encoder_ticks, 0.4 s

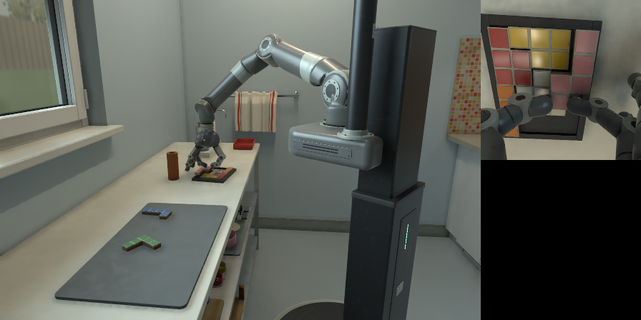R joints 15 65 28 74 -49 58 -25, 724 17 41, 0 0 -100, 87 50 0, 16, tips 0 -22 158, 30 95 176, 0 17 160, -30 95 176. Torso joints 808. Camera -468 965 479, 69 -67 -26, -70 -72 -1
2220,2785,2364,2885,1493,2710,1765,16,0,-22,158,30,95,176,0,17,160,-30,95,176,808

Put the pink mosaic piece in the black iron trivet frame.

2221,2796,2365,2873,1496,2713,1756,1,0,-13,153,30,94,177,0,3,152,-30,95,176,808
